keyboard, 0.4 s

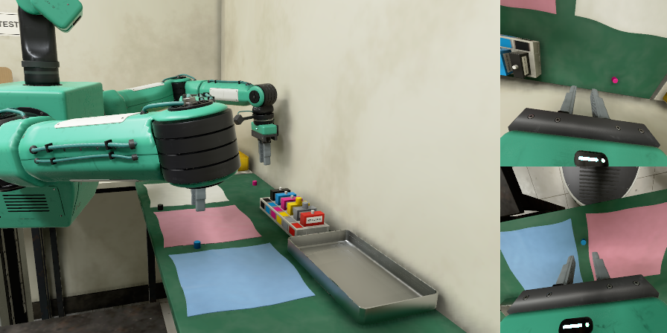R -111 317 892, 0 100 0, -34 0 94, 34. L 55 314 1310, 7 100 2, -33 0 94, 28. Base. Camera 428, 1 25 97, 100 -2 0

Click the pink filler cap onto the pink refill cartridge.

L> a23 f11 w74 z3
